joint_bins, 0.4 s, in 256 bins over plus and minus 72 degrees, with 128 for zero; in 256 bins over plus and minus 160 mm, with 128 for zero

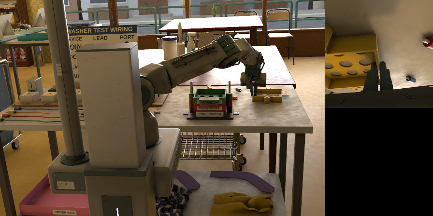R joints 52 76 48 49 -43 38 -11, 752 -411 24, 54 -7 -84, 15 99 1, 3. Torso joints 549. Camera -1064 -281 560, 94 16 -31, 15 -99 -6

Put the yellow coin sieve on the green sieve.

128 125 128 130 129 129 129 1 128
